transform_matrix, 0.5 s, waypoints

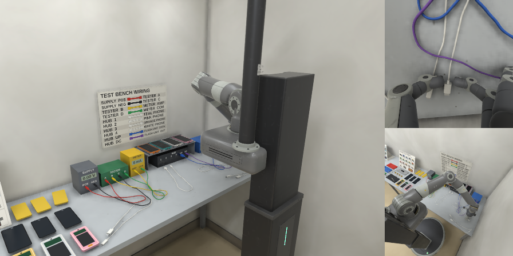R 446 -430 3, 2 0 -100, 99 -14 2, 18, tips 0 -22 157, 30 122 159, 0 19 159, -30 124 158. Base. Camera -559 854 721, 71 -64 -30, -67 -74 1
matrix: 0.138 0.990 0.016 0.446 0.990 -0.138 -0.004 -0.430 -0.001 0.017 -1.000 0.003; gripper: 0.018; thumb: 0.000 -0.022 0.157; index: 0.030 0.122 0.159; middle: 0.000 0.019 0.159; ring: -0.030 0.124 0.158
base: 0.000 0.000 0.000

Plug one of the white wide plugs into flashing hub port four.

matrix: 0.147 0.989 0.021 0.447 0.989 -0.147 -0.008 -0.430 -0.005 0.022 -1.000 0.002; gripper: 0.006; thumb: 0.000 -0.017 0.158; index: 0.030 0.125 0.158; middle: 0.000 0.013 0.160; ring: -0.030 0.125 0.157
